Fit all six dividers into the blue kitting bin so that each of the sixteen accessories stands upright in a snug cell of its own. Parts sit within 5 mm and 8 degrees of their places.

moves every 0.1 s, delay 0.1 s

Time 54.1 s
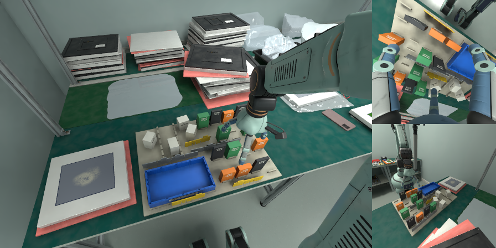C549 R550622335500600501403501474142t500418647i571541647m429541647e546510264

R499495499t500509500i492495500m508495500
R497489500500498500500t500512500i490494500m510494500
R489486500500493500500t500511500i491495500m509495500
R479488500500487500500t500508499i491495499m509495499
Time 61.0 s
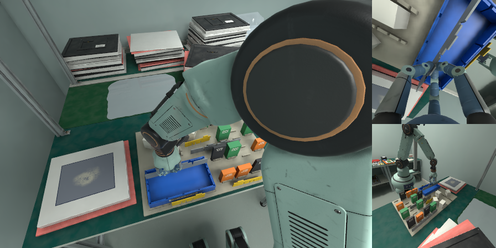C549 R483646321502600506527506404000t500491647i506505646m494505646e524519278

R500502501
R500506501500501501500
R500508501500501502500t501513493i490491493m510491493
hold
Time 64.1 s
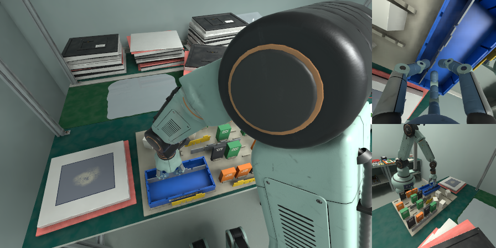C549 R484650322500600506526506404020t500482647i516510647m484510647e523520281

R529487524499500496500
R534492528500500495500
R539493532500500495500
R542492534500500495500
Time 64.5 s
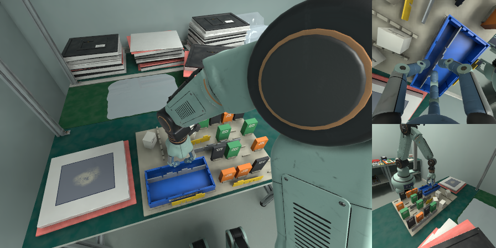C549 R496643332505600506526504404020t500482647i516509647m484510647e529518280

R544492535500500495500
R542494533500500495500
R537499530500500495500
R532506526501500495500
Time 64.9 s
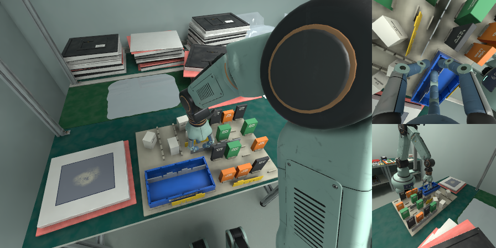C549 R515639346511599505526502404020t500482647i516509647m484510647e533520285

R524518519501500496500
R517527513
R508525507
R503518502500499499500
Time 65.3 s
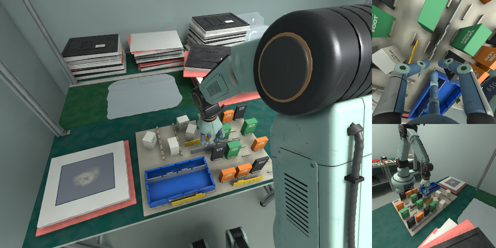C549 R526646355516599505526501404020t500482647i516509647m484510647e534524293

R500508500
hold
hold
R500505499
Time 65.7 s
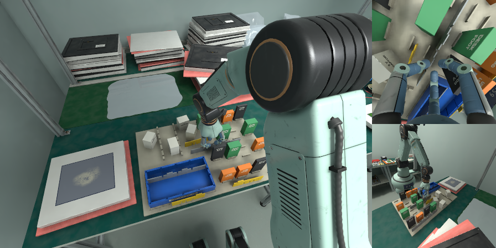C549 R527651356517598505527500404020t500482647i516509647m484510647e534527296

R500510499
R500514500
R500516501501501500500
R500514501
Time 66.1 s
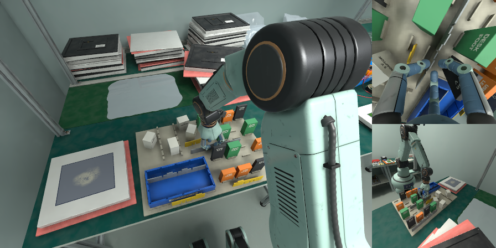C549 R527655356517598505527500404020t500482647i516509647m484510647e533529298

R500511499500500500500
R500505500
hold
R500500500
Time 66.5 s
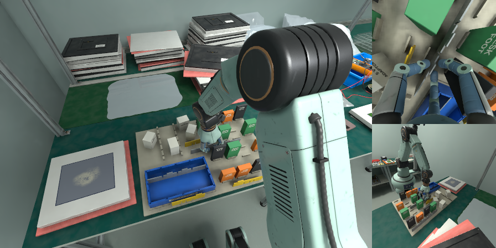C549 R527659356517598505527501404020t500482647i516509647m484510647e532531300

hold
Rt500505500i495497500m504497500
hold
Rt500506500i495497500m505497500
Rt500506500i495496500m505497500
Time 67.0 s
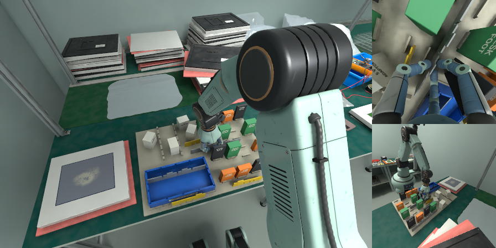C549 R527659356517598505527501404014t500485647i513508647m487508647e532531300

Rt500505500i495497500m505497500
Rt500501499i494496499m505497499
Rt500503499i497498498m502498499
Rt500507496i493495495m506496496
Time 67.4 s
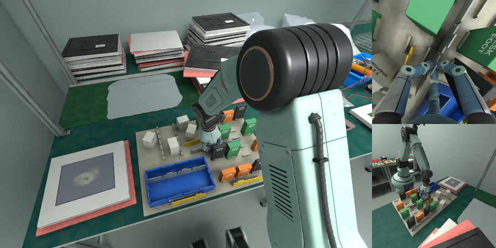C549 R527659356517598505527501404004t500489647i508506648m491506647e532531300

Rt500512494i490493493m510493493
Rt500513493i488491491m512492491
R500499500i489491492m511492492
R500494500m510492493
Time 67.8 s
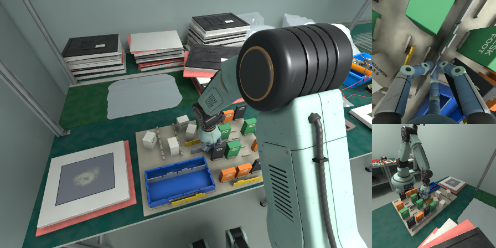C549 R527659356517598505527501404001t500491646i506505646m494505646e532531300

R500487500
R500477500
R500469500
R499466500
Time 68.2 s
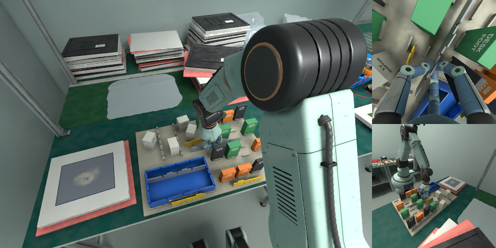C549 R527654356517598506527501404000t500491646i506505646m494505645e533528297

R498465498i490490493m509491494
R495463494
R490464489
R482470480500500500500
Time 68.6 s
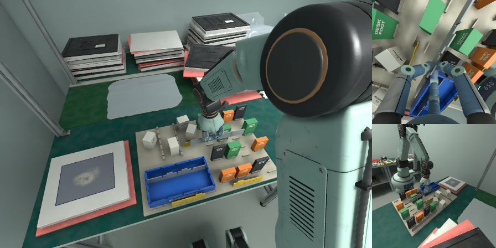C549 R526638354517598506527501404000t500490646i506504646m494504646e535521288

R474477471501500500500
R468487465
R465496461501500499500
R462500460i491490493m508490494
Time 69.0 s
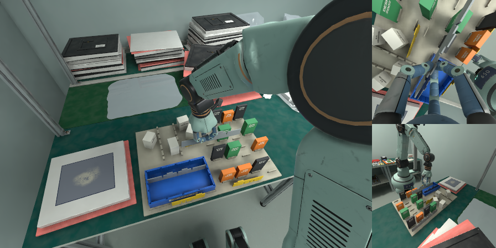C549 R515628343517598507527503404000t500490647i506504646m494504646e536515276

R460501458501500500500
R463502459
R465505461501500501500t500512494i488492492m512493492
R468514465
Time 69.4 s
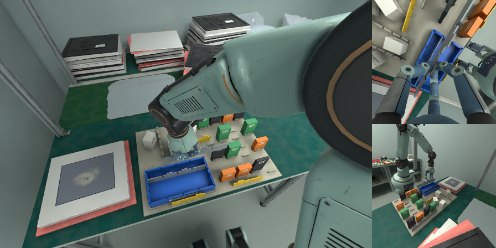C549 R499628325518598510527505404000t500490647i506504646m494504646e534513270

R473524470
R481532479500499500500
R489533488
R495527495
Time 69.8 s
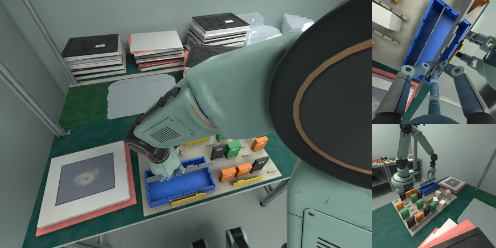C549 R487637312518598511528506404000t500491647i506504646m494505646e527515271

R498518499
R500509500
hold
hold
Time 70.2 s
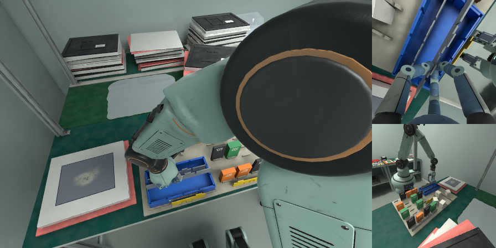C549 R486646311518598511528506404000t500491647i506504646m494505646e521518275

hold
R500504500499501500500
R499508500498502499500
R499506500
hold
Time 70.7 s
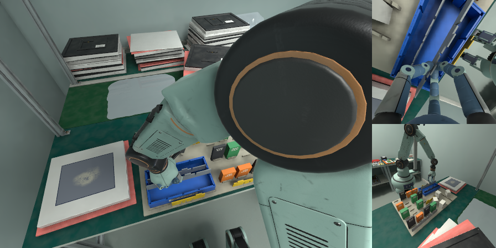C549 R486648311518598509526504404000t500491647i506504646m494505646e520519276

hold
R500503500m510492492
R500507501
R500511501
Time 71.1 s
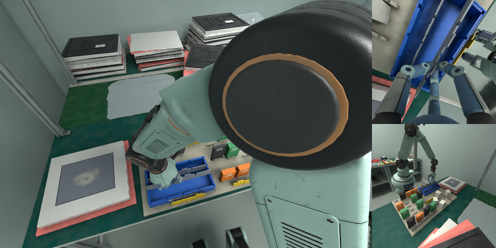C549 R486649311518598509526504404000t500491647i506504646m494505646e519520277

R501515500
R501517500
R500516500501500500500
R500515500m510493493
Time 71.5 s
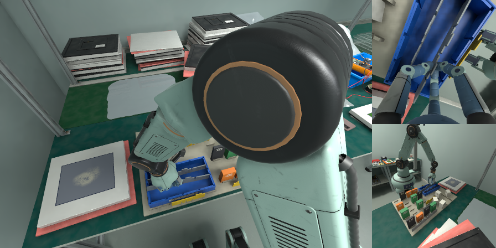C549 R486654311518598509526504404000t500491646i505504646m494504645e516522279

R500512500
hold
hold
hold
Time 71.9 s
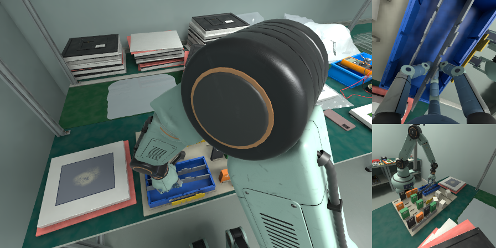C549 R485658311518598510526505404000t500491646i505504646m495505645e514524281

R500500500
R500495500500500499500
R500490500502500496500
R499487500503500492500
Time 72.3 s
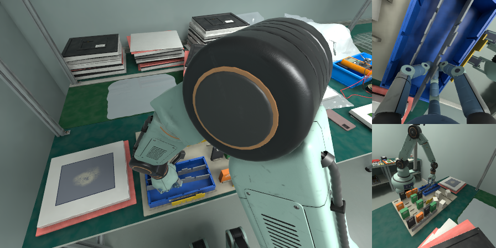C549 R486656311520598510526505404000t500491647i505504646m494505645e514524280

R499489500503500491500
R499492500503500492500
R499496500502500495500
hold
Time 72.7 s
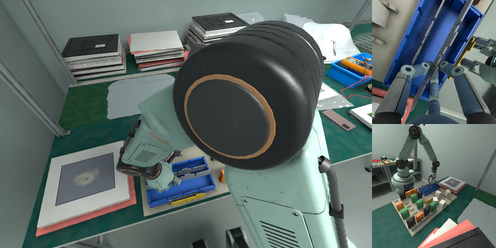C549 R486652311531594514527506404000t500491647i505504646m494505645e512524279

hold
hold
R501501499501499499500
R502502499
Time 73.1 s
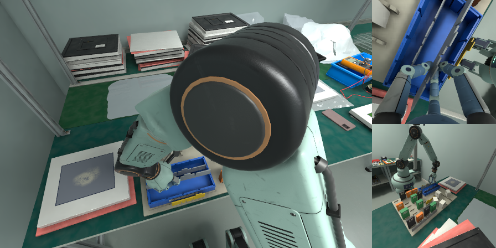C549 R485652311531594515527506404000t500490647i505504646m494505645e511524279

R501502500501500499500
hold
hold
hold
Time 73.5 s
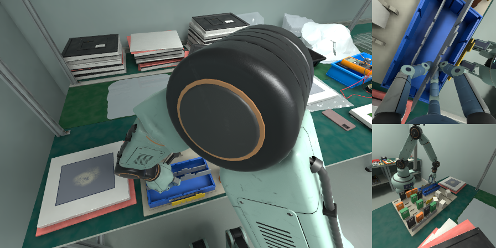C549 R486653311533593516527507404000t500490647i505504646m494505645e511525279

R500506500
R500513500499500500500
R500518500
R500519500
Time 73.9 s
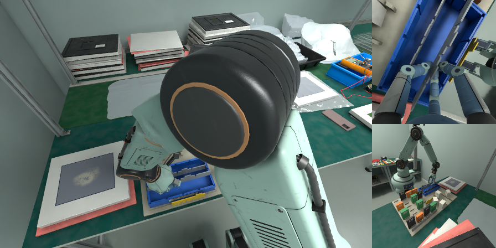C549 R486656311533593515527506404000t500490647i505504646m494505645e509526280

R500517500
R500512500
R500507500
hold
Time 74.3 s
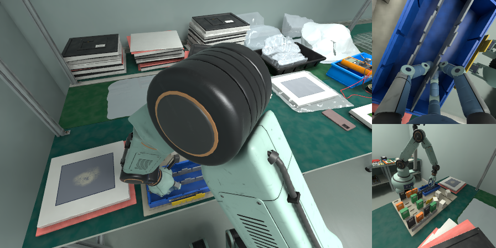C549 R486663311533593515527506404000t500490647i505504646m494505645e505530283

hold
Rt500509495i491494494m508494495
Rt500503498i497498498m503498498
Rt500499500i501500500m499501500
Rt500497500i503501500m497501500
Rt500496500i504502500m497501500
hold
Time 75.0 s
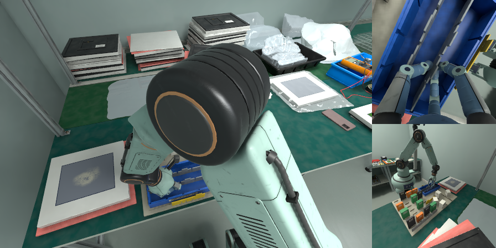C549 R486663311533593515527506404004t500488647i507506646m492506645e505530283

R500500500
Rt500498500
R500499500
R500494500
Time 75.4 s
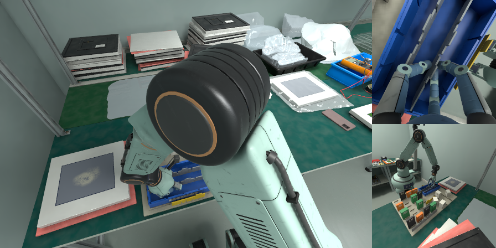C549 R486663311533593515527506404009t500486646i510507646m491506645e505530283

R500486500
R500475500i502500500m499501500
R501466501500501500500m498501501
R504465506499506500500i502500500m497501501
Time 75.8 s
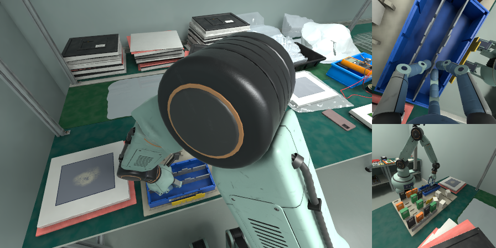C549 R486655311532593515527506404011t500485647i511507646m490507645e509527280

R509470513499512501500
R515480522499520502500
R520490529499527502500i501500501
R522495533499531503500
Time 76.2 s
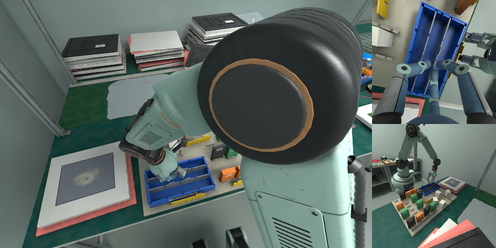C549 R491644318532594507505505400013t500485647i512507646m488507646e517521279

R524496533500532503500
R524497532501531503500
R524497533502531503500
R524497532502531503500
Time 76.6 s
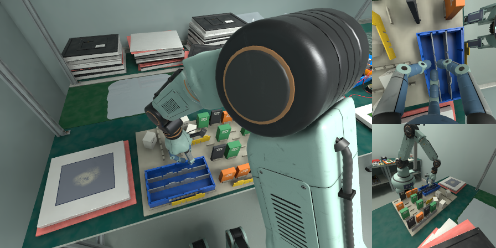C549 R501642332527596492458504410014t500484647i513507647m488507646e523523286

R524497532502532503500
R523497532502531503500
R523497532503531502500
R524497532503531502500
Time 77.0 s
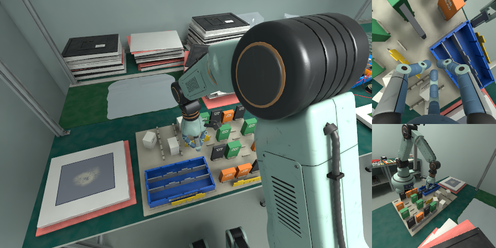C549 R512641346516597484420503440014t500484647i513507647m488507646e528526293

R525497532504531502500
R524497532504531501500
R524497532504531501500
R523497531504531501500
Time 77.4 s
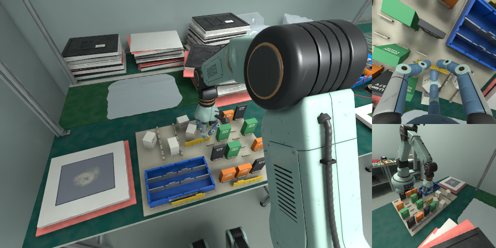C549 R522639360505599484401503484014t500484647i513507647m488507646e534529299

R524497531504532500500
R524497531504532500500
R523497531504531499500
R523497531504531498500
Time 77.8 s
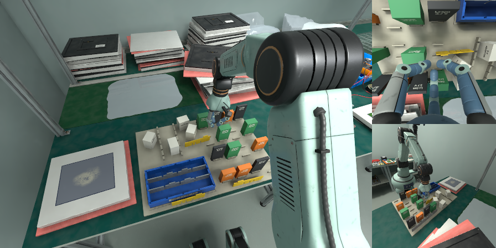C549 R532638374498599489405501532014t500484647i513507647m488507646e540533305

R523497531504531498500
R524498531504531498500
R523498531504531498500
R523497531504531497500
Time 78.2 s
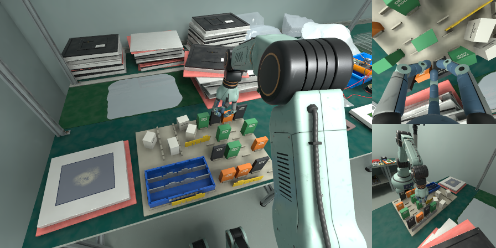C549 R543636387496600495430501572014t500484647i513507647m488507646e545539310

R522498531503531497500
R518507526502526497500
R515516520502520497500
R508517511501511498500
